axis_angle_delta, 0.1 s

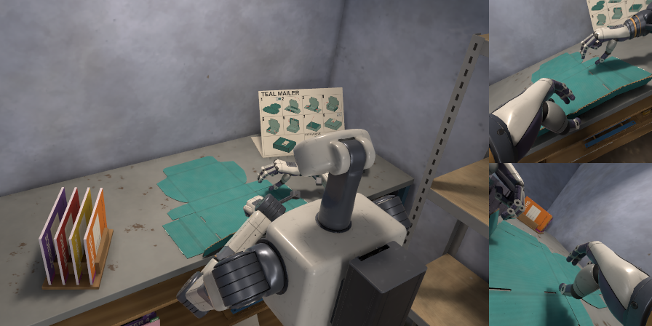R 655 -285 916, 28 63 -73, 29 67 69, 49, tips 15 15 125, 24 78 125, 6 79 125, -10 41 66, -22 39 59. L 478 -145 925, 14 -32 -94, -99 4 -16, 40, tips 15 -20 124, 24 -74 125, 6 -74 125, -10 -40 66, -22 -39 59. Base. Camera -474 625 1923, 69 -49 -54, -53 -84 8

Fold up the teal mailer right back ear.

right position: 1.1 0.8 -0.4; rotation: -0.63 -0.61 0.48 0.3; gripper: 4.9; thumb: 0.0 0.0 0.0; index: 0.0 0.0 0.0; middle: 0.0 0.0 0.0; ring: 0.0 0.0 0.0; little: 0.0 0.0 0.0
left position: 0.7 0.0 -3.1; rotation: 0.48 0.77 0.43 0.1; gripper: 4.0; thumb: 0.0 0.1 0.0; index: 0.0 0.0 0.0; middle: 0.0 0.0 0.0; ring: 0.0 0.0 0.0; little: 0.0 0.0 0.0
base: 0.0 0.0 0.0
